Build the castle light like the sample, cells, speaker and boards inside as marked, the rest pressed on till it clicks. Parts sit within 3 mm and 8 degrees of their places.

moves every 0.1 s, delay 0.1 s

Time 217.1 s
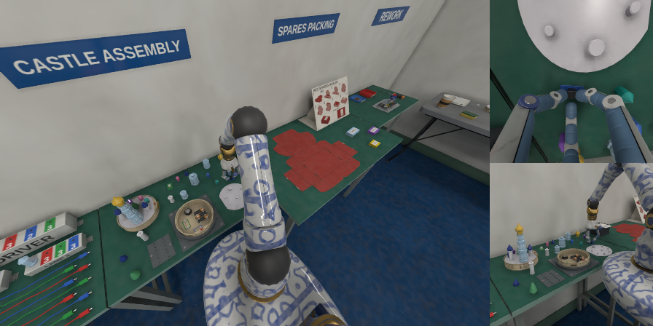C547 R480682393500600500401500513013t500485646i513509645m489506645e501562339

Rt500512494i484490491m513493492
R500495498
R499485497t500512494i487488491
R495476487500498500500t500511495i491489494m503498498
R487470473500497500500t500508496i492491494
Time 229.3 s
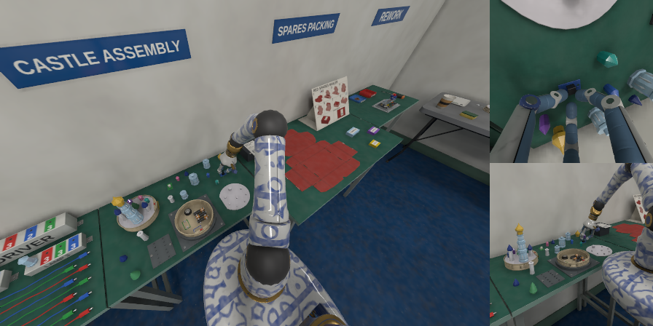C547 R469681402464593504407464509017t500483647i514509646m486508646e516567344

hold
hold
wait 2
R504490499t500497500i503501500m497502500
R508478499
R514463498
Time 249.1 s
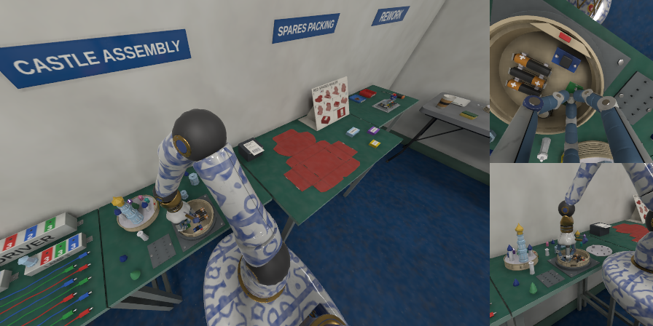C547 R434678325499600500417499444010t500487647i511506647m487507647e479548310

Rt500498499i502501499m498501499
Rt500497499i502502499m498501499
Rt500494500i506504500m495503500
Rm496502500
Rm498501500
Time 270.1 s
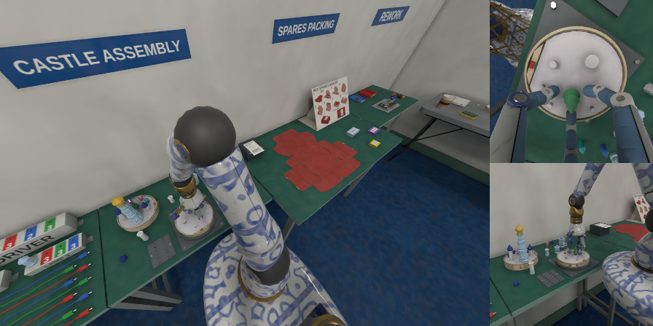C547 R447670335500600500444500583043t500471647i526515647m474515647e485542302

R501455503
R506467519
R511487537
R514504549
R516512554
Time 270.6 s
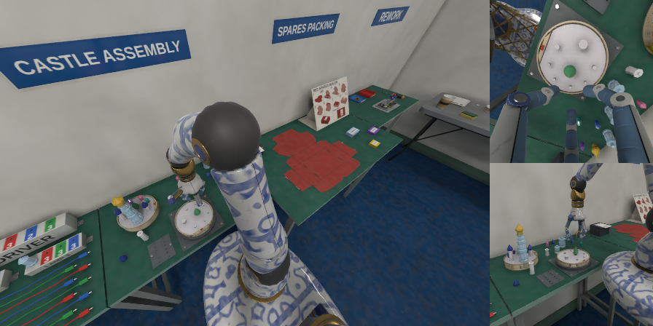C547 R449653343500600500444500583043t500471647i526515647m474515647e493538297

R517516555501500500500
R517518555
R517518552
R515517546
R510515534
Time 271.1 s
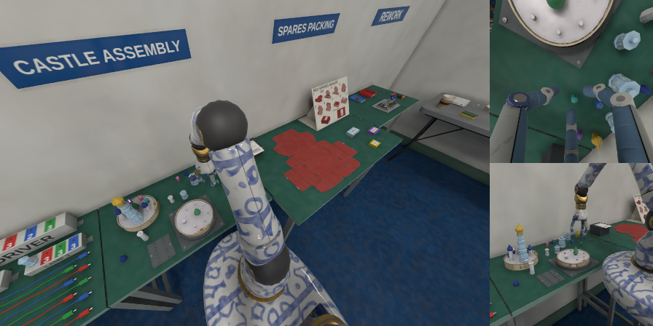C547 R459661373500600499443501582043t500471647i526515647m474515647e489547316

R506511522
R503506511
hold
hold
hold
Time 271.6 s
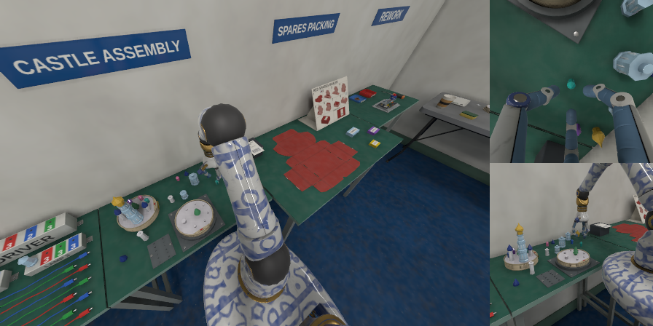C547 R462666383500600500443500582043t500471647i526515647m474515647e488553324

hold
R501509500t500506500i495497500m505497500
R501518501
R500524501i495497500m505497500
R500527500t500509497i489494496m511494496
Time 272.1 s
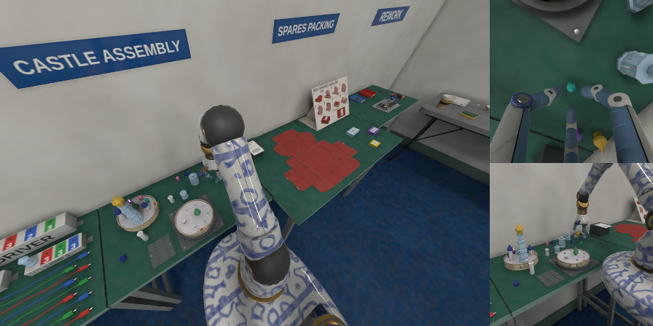C547 R462671384500600500443500582034t500476647i522512647m478513647e487555326

R500523500t500501500i499499500m501499500
R500515500
R500507499
hold
hold
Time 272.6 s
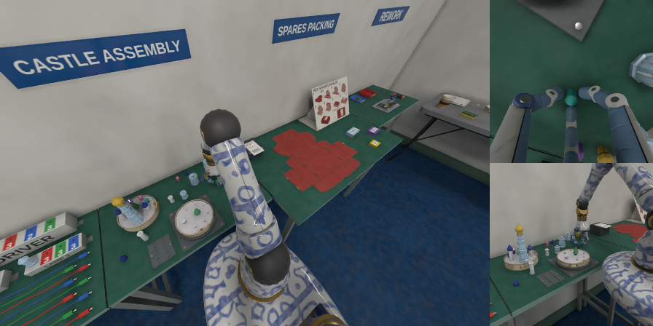C547 R462680383500600500443500582029t500477647i520511647m480511647e485559331

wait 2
Rt500506500i494497500m505497500
Rt500512500i490494500m510494500
Rt500510496i487493494m513493494
Rt500502499i498499499m502499499
Rt500508496i489494494m510494494
Rt500521489i475487484m524486484
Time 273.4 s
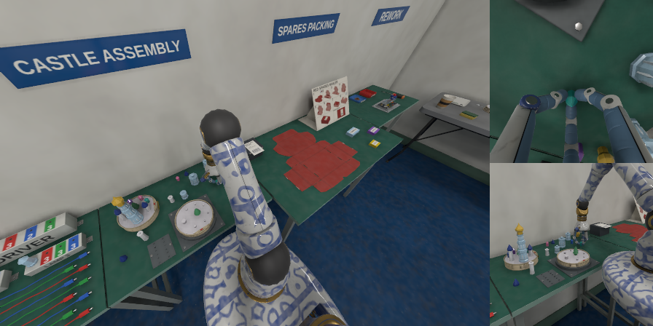C547 R462680383500600500443500582015t500485646i514507646m486508646e485559331

Rt500533478i462479466m538478466
Rt500537472i458476456m542476456
R501494500i458476456
R502485499m541475456
R506475491
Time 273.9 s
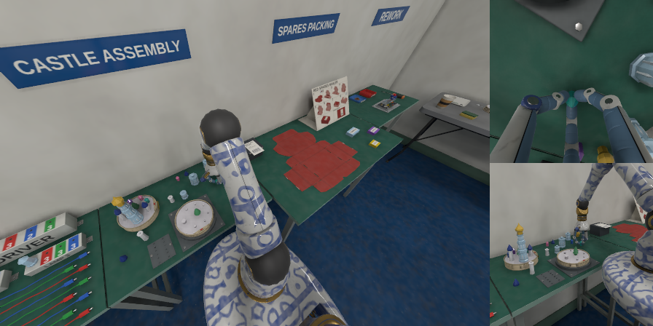C547 R462679383500600500443500582010t500488645i512507645m488508645e485559330

R512467479
R516467466
R517476454
R512486446
R505492441
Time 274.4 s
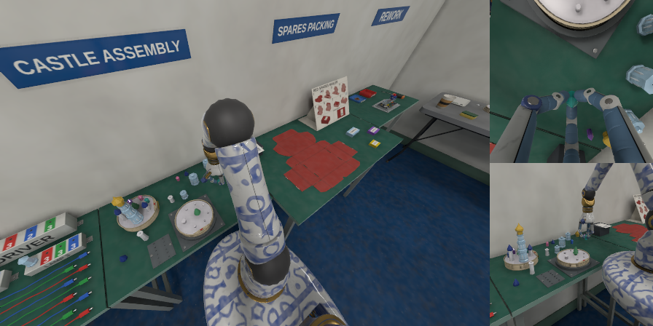C547 R469664369499600501444499583010t500488645i512507645m488508645e493545315

R496496440
R488499442
R481502447
R475504453
R475506463
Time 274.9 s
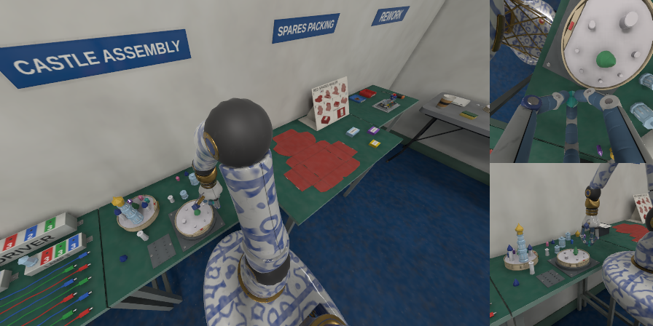C547 R465662338500600501444499583010t500488645i512507645m488508645e497537296

R482507477
R489506489
R495503496
R499501499
hold
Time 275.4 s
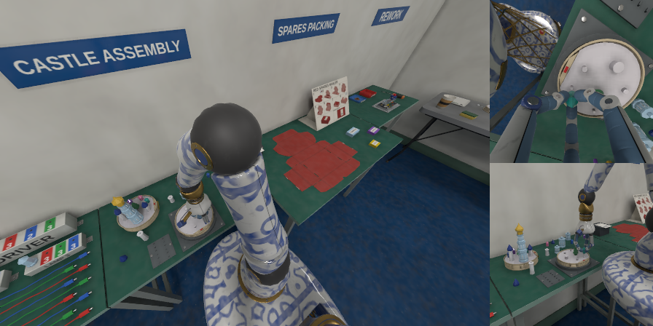C547 R456665326500600500443500582010t500488645i512507645m488508645e493537294

hold
hold
R499505499
R499510498
R499510498
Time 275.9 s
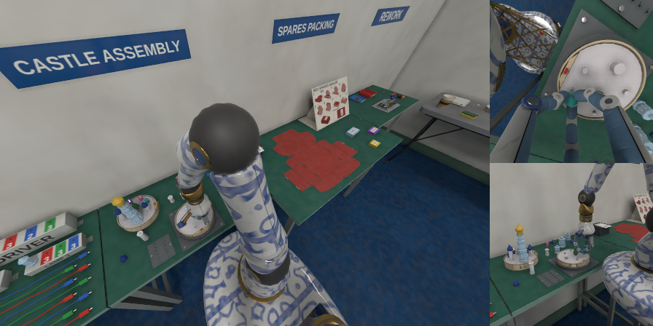C547 R456667326500600500443500583010t500488645i512507645m488508645e493537295

R500507499
R500506500
R500506500
R500506500
R500505500
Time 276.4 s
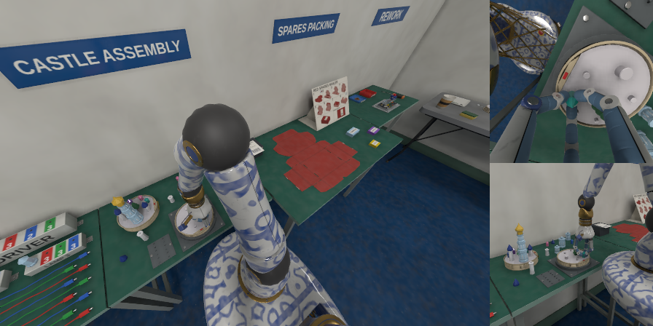C547 R456671326500600500444500583010t500488645i512507645m488508645e489539297

R500507500
R500509500
R500511500
R500513500
R500514500
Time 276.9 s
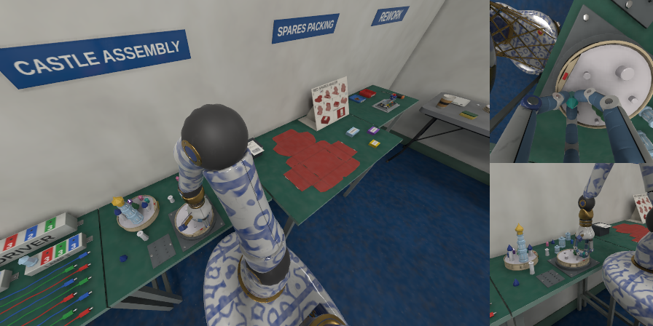C547 R455672326499600500444499583010t500489645i512507645m488508645e488539298

R500516500
hold
hold
R500509501t500527481i466480470m534479471
R500504500t500510495i486492493m514492493
R500503500t500500499i499500500m501500500
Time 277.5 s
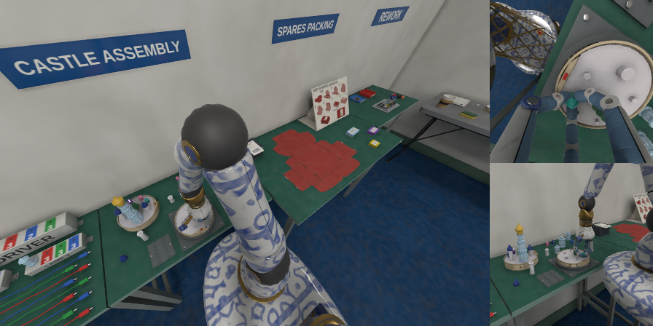C547 R455672326499600500444499583010t500488645i512507645m488508644e488539298

R500503500t500499500i500501500m500501500
R500503500i501501500m499501500
R500502500t500499499m499501499
Rt500499499i501501499
hold
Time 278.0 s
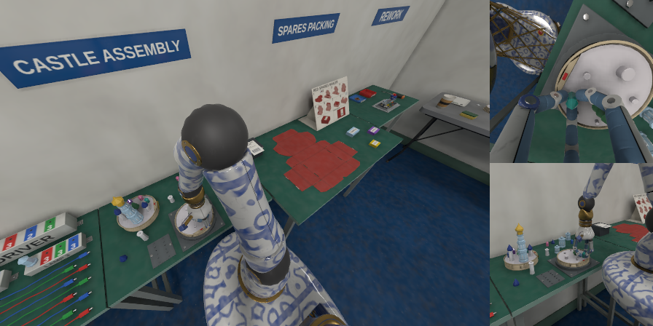C547 R456672326500600500444500583016t500485645i514508646m486510645e489539298

R500498500t500498500i502501499m498501500
R500490500t500495501i504502501m496502501
R499480501t500494502m496502502
R494469508500499500500t500495502i504502502
R488462516500497500500t500497501m498500501
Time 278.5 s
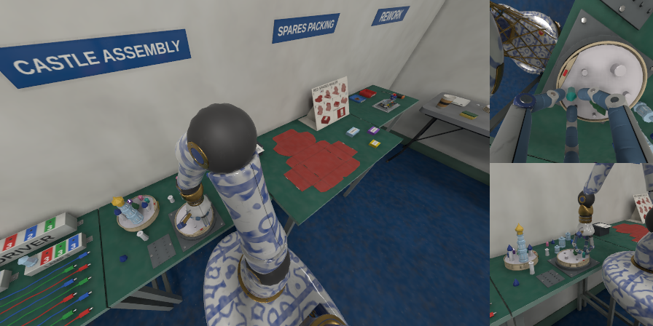C547 R455666326500600500443500582025t500480646i518510646m482511646e492538295

R478467528500495500500
R469477539500494500500t500499500m499500500
R465486545500493500500
R464491546500493500500
R464495546501492500500
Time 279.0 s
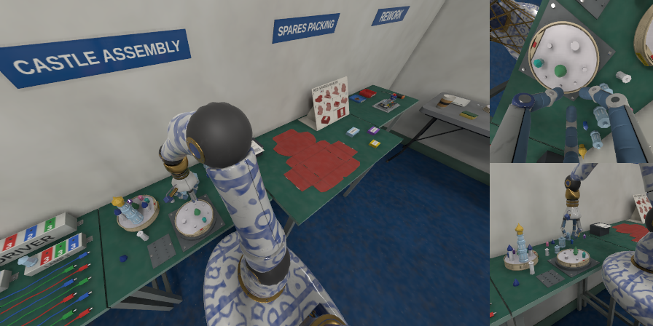C547 R441652345500600500435500576029t500477646i519511647m480511647e490539299

R464500546501492500500
R464503546501492501500
R464506546501492501500
R464510546501492501500
R465515545501493501500
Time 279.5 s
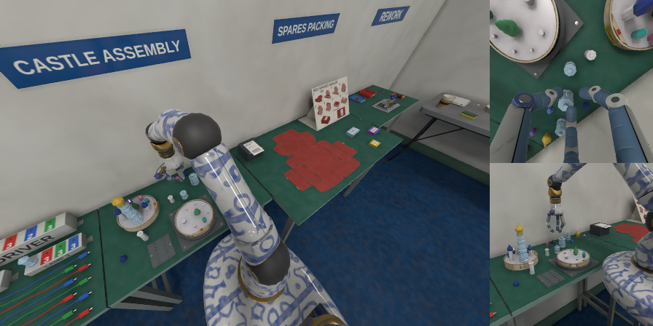C547 R421652371501600500424501565029t500477646i519511647m480512647e475554317

R470522540501494501500
R476526532501495501500
R484525520501497501500
R492521510501498501500
R497512503
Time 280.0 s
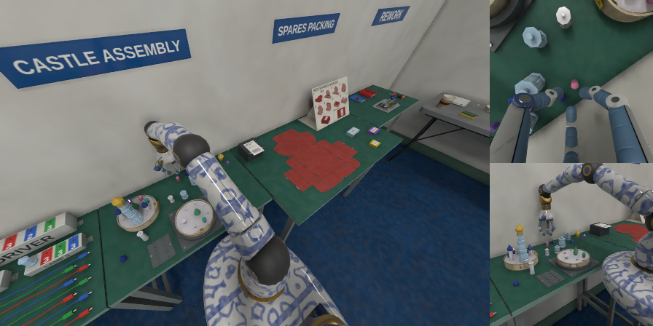C547 R408664387500600500419501558029t500477646i519511647m480512647e463578331

hold
hold
hold
hold
R498508502
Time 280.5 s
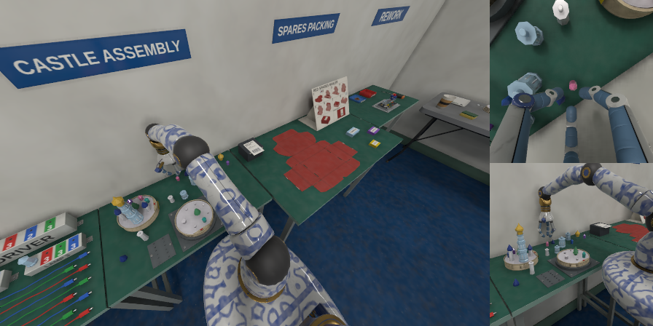C547 R408666388500600500418500557029t500477646i519511647m480512647e463580332

R497518505
R497525504
R499527502
R500522500500500500500
R500516500
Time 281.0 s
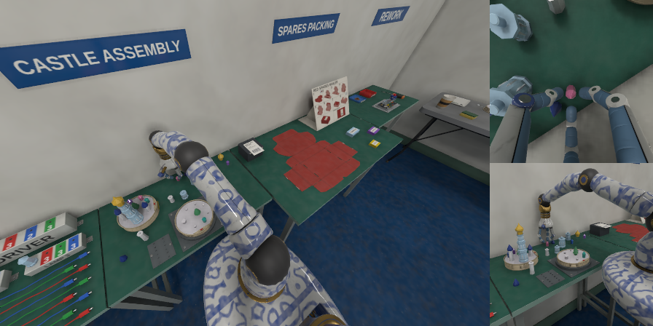C547 R407677389500600500418500557029t500477646i519511647m480512647e461586334

R500508500
hold
hold
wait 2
Rt500505500i495497500m505497500
Rt500511500i490494500m509494500
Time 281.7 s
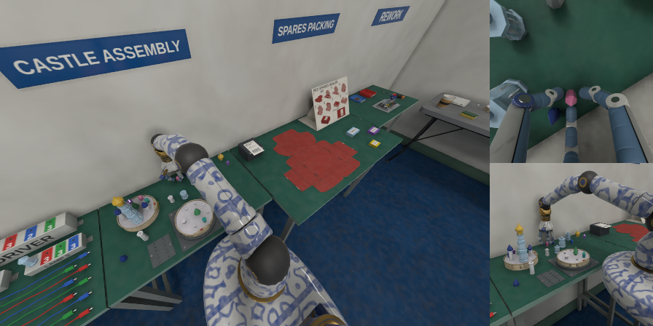C547 R407681389500600500418500557029t500477646i519511647m480511647e460589335

Rt500505499i495497498m505497498
Rt500516492i479488487m521488487
Rt500508496i489494494m511494494
Rt500522488i473485481m526485482
Rt500533477i461478463m538478464
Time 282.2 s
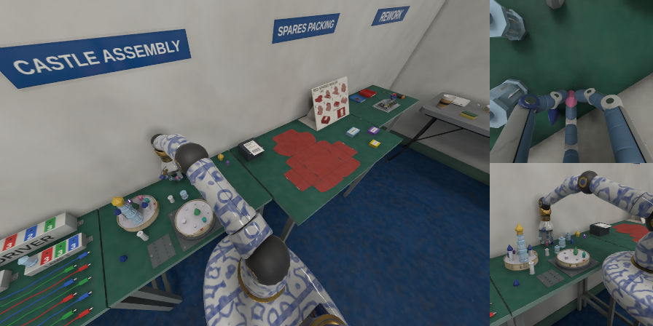C547 R407681389500600500418500557013t500486645i512507645m487507645e460589335

Rt500536472i459476456m541477457
R500495500t500535473i460476457
R501486499500499500500
R506476494500498500500
R513467486500497500500
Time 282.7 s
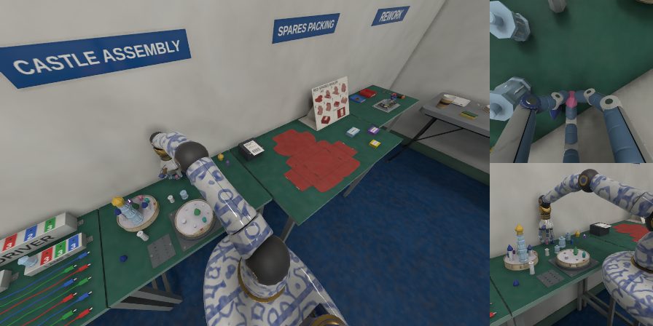C547 R407676389500600500417500556010t500487645i511507645m488507645e461587334

R522465476500495500500
R530469468500493500500
R535476464499493499500
R537481462499493499500
R537486461499492499500
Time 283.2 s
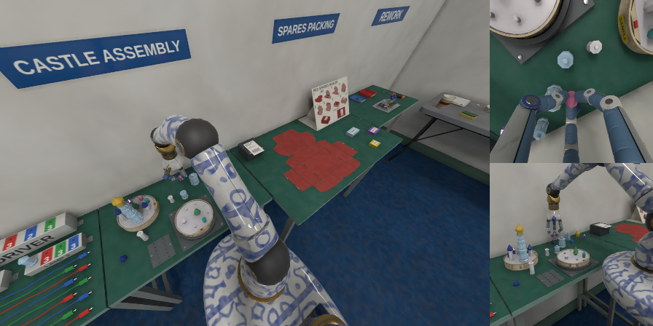C547 R422661374499600501412499547010t500487645i511507645m488507645e472562324

R538490460499492499500
R539493460499492499500
R539495459499492499500
R539498459500493499500
R539501460500494499500
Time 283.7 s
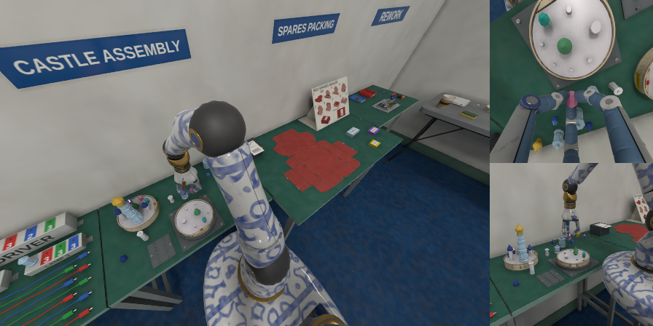C547 R442656351499600501406499534010t500487645i511507645m488507645e488543308

R536507464499494499500
R529515471499496499500
R518520481499498499500
R507519492
R502514498
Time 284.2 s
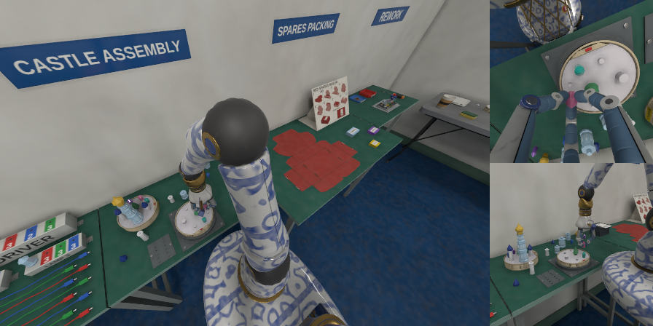C547 R457663336500600501404500526010t500487645i511507645m488507645e496538298

R500506500
hold
R500500500
hold
hold
R501505500
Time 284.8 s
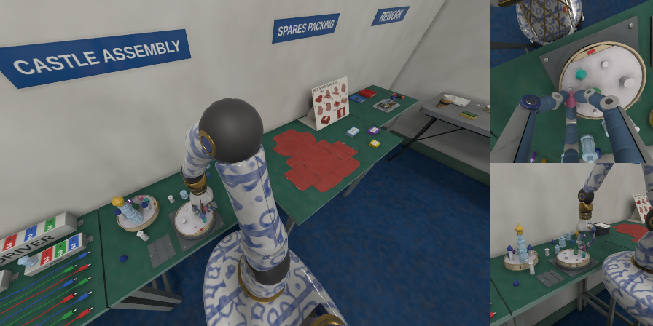C547 R457666335500600500404500526010t500487645i511507645m488507645e494539301

R502510500i461475458m541477458
R501509500
R501507500
R500506500
R500506500
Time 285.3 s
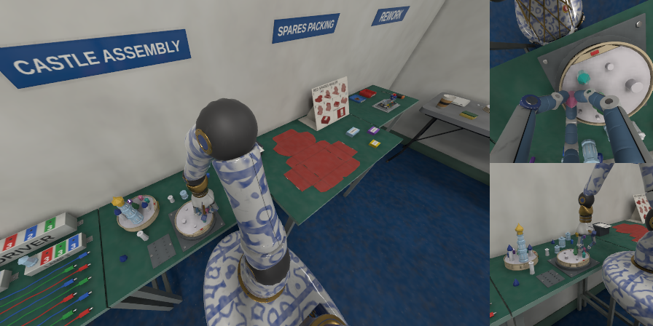C547 R458670335500600500404500526010t500487645i511507645m488507645e492540303

R500506500
R500505500
R500507500
R500509500
R500510500i459476457
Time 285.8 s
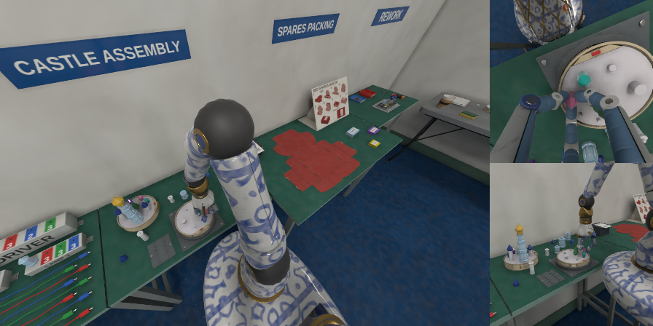C547 R458672336500600500404500526010t500488644i511507645m488507644e491541305

R500512500
R500514500
R500515500
R500515500
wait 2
R500509500t500525484i468481474m532481474
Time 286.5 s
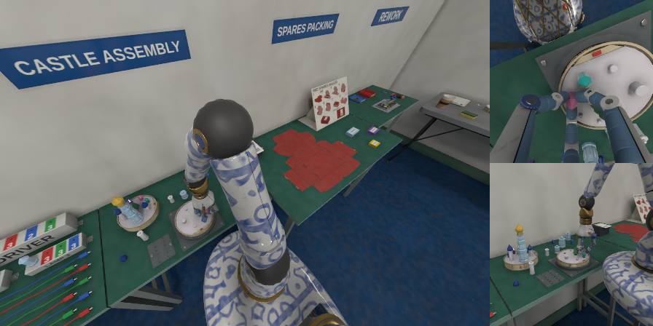C547 R457672336500600501404499526010t500488644i511507644m488507644e490541306

R500504500t500508496i489493495m511494495
R500503500t500499500i499500500m501500500
R500502500i500501500m500501500
Rt500499500i501501500m499501500
Rt500500499i500500499
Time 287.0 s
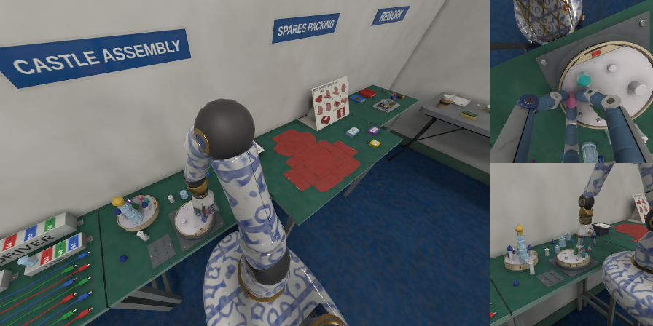C547 R458672335500600500404500526015t500485645i513509645m486509645e491541305

hold
Rm501499499
R500499500t500498500i501501500m499500499
R500490500t500497500i502501500m499501499
R500480501m499501499
R502471508t500499500
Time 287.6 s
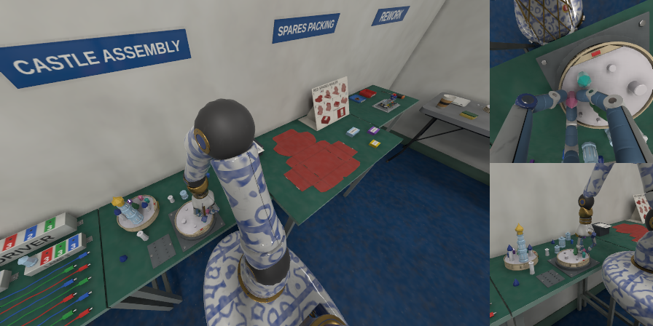C547 R458670335500600500404500526018t500483644i514509645m485509644e492540303

R504469519t500498501i503501501m497501501
R506481536499501500500t500497502i504501501m497501502
R508496551499503500500t500496502m496501502
R510503559500504500500i503501501
R511504559501504500500t500498501m498501501
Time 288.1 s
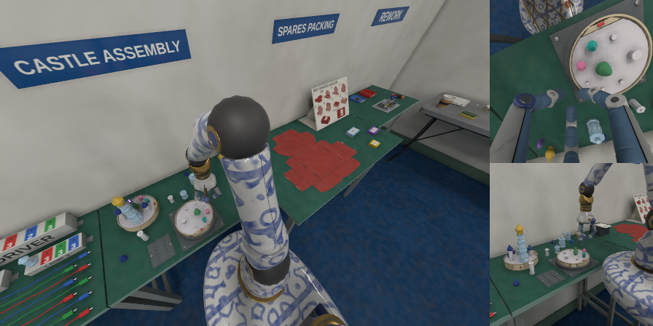C547 R461659351500600499404500528025t500480646i518510646m482510645e497539305

R511505558501503500500
R511505558501504500500
R511505558501504500500
R510506559501504500500
R510507559501504501500
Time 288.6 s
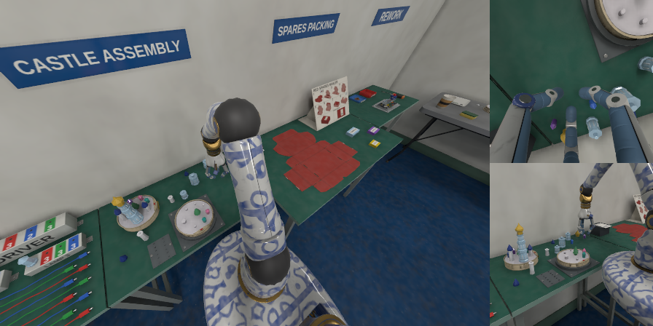C547 R467661383500600499406501535029t500477647i519511646m480511646e495550324

R510507558501504501500
R510507555501503500500
R509507549502502500500
R507507537502502500500
R504506524
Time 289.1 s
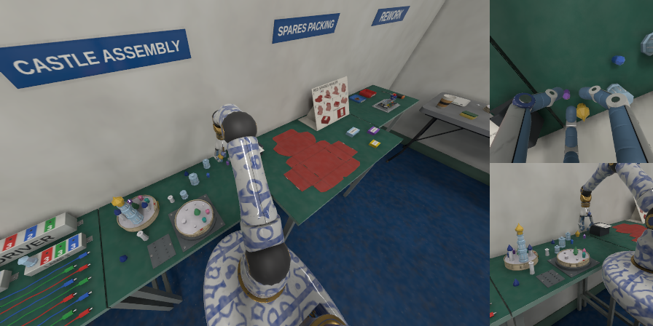C547 R473665413500600499409500541029t500477647i520511646m480511646e495569343

R501503512
hold
hold
hold
hold
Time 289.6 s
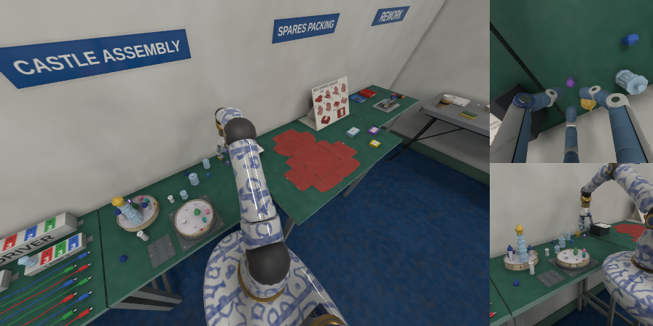C547 R474666420500600500409500542029t500477647i520511646m480511646e495574347

R501509499
R501518498
R501524499
R500527499
R500523500500501500500
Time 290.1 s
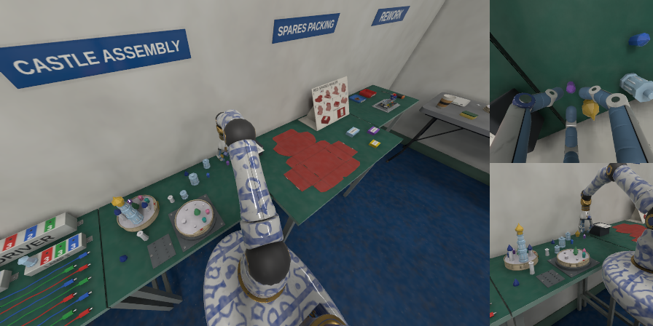C547 R474673419500600500409500542029t500477647i520511646m480511646e495577348

R500514500
R500507500
R500502500
hold
hold
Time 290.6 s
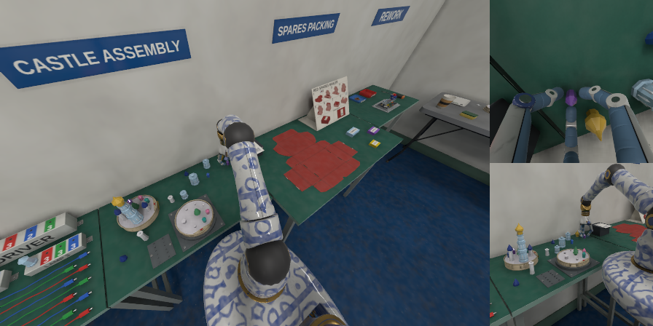C547 R474681419500600500409500542029t500477647i520511646m480511646e495580350

hold
Rt500506500i496498500m504498500
Rt500511500i491495500m509495500
Rt500507500i494497500m506497500
Rt500510495i487492493m514492493
Rt500522485i472484478m529484478
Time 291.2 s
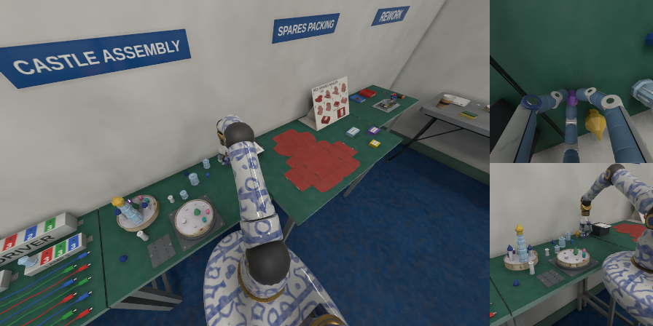C547 R474681419500600500409500542016t500485647i514508647m486508647e495580350

Rt500533474i460477460m540477460
R500495499t500534473i459478458m541477457
R499486497
R496478486t500532475m541476457
R491474470t500532476
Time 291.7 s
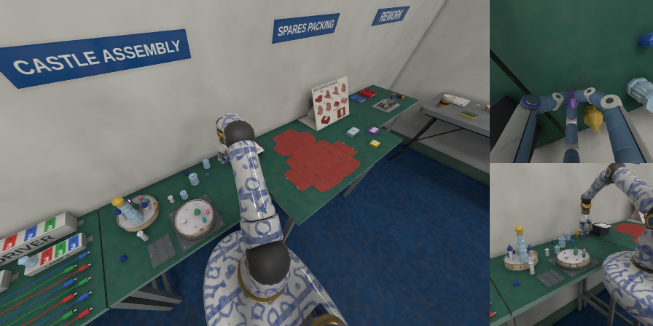C547 R473675416500600500410500543010t500489644i512506644m487508645e495575347

R487475457
R484481449
R483486445
R484490444
R483492443
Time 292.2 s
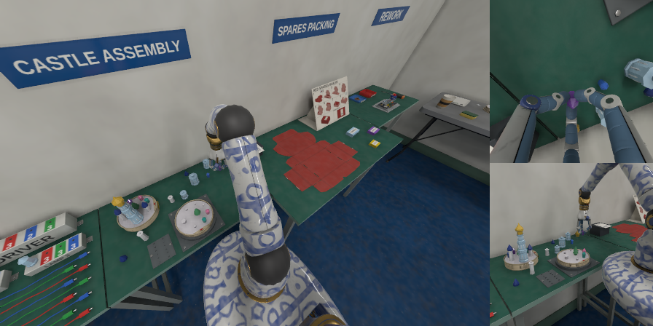C547 R466666393499600501410499543010t500489644i512506644m487508645e493558332

R483494444499499499500
R483497444
R483499443
R484500446
R485502449
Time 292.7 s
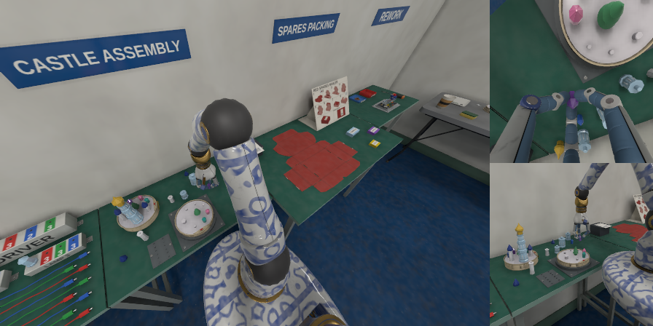C547 R456664362500600501409500542010t500489644i512506644m487508645e491545314

R487503458
R491505472
R495504485t500531477i459480459m541476456
R499502494
hold
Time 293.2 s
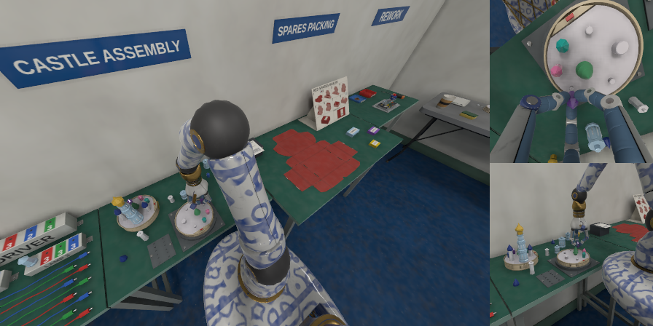C547 R451665345500600501409500542010t500489644i512506644m487508645e489542306

R500500500
hold
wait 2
R501505499
R501510499
R501509500
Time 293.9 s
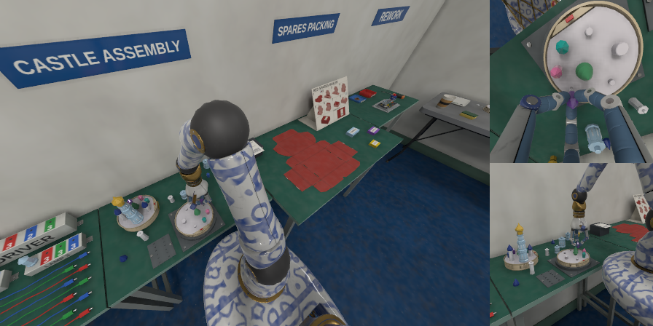C547 R451666345500600500409500542010t500489644i512507644m487508645e489542306

R501507500
R500507500
R500507500
R500505500m541476455
R500505500
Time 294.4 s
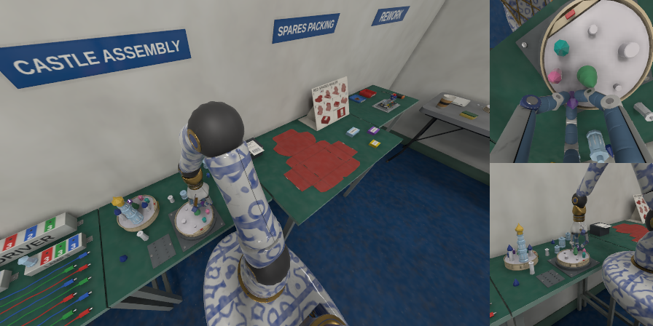C547 R452671345500600500409500542010t500489644i512507644m487507645e487544309

R500507500
R500508500
R500510500
R500511500t500532475i460478460m540477459
R500513500
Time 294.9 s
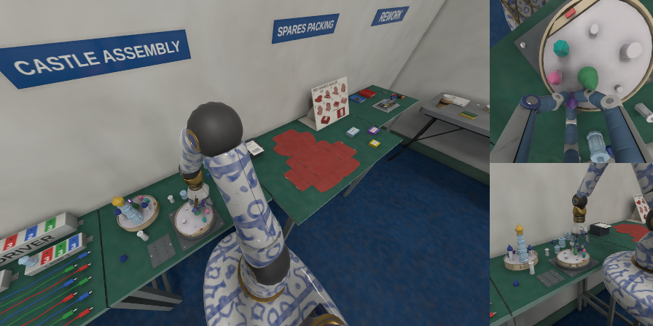C547 R451672345500600501409499542010t500489644i512506644m488507644e486544310

R500515500
R500515500
hold
hold
R500509500t500518490i476487484m524486484
R500504500t500500501i499500500m501500500
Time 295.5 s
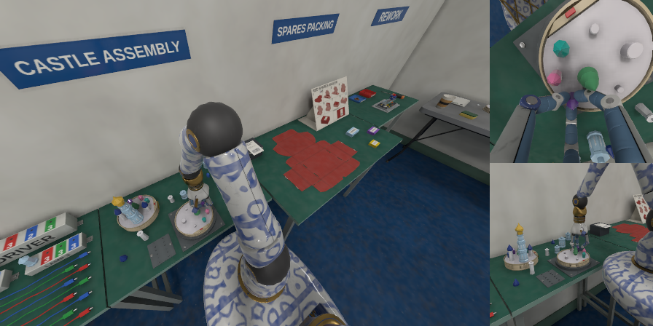C547 R451672345499600501409499542010t500489643i512506644m487507644e486544310

R500503500t500499500i500500501m500500501
R500503500t500499499i501500500m500501500
Rm501500499
Ri499500499
hold
